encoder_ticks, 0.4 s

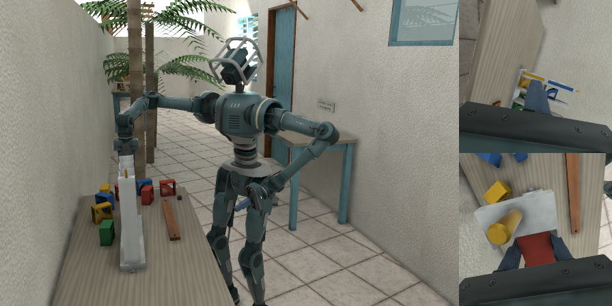R joints 102 33 -112 73 -76 78 157, 567 -222 331, 1 0 -100, -86 51 -1, 48. L joints 26 88 -82 120 -70 -37 49, 402 346 230, 91 -24 -34, 32 -10 94, 0. Torso joints 491. Base. Camera 1431 1316 865, -68 -68 -27, -70 71 0
3207,2422,772,2875,1185,2936,3833,48,2340,3051,1113,3414,1252,1622,2610,0,491,0,0,2048

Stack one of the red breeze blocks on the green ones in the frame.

3149,2415,758,2870,1156,2876,3840,64,2340,3051,1113,3414,1251,1621,2611,0,492,0,0,2048
